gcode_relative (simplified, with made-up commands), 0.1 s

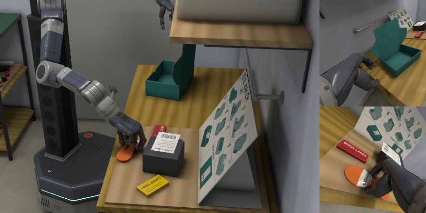R 585 -485 26, 6 1 -100, 99 16 6, 37, tips 15 17 124, 23 68 125, 7 69 124, -10 40 62, -21 40 56. L 393 239 194, 13 -37 -92, -97 16 -20, 40, tips 15 -20 124, 24 -74 125, 6 -74 125, -10 -41 66, -21 -39 59. Base. Camera 1251 -1683 985, -37 78 -50, 90 43 1

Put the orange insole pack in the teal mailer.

T1 G91 G1 X0.2 Y-0.7 Z20.7 A0.0 B0.0 C0.0 S21.4
T1 M100 (thumb) 0.3 1.5 -0.2
T1 M100 (index) -0.1 -2.3 -0.1
T1 M100 (middle) 0.0 -1.3 -0.1
T1 M100 (ring) 0.0 0.0 -1.6
T1 M100 (little) -0.4 -0.2 -1.5
T2 G91 G1 X0.0 Y0.0 Z0.0 A0.0 B0.0 C0.0 S39.7
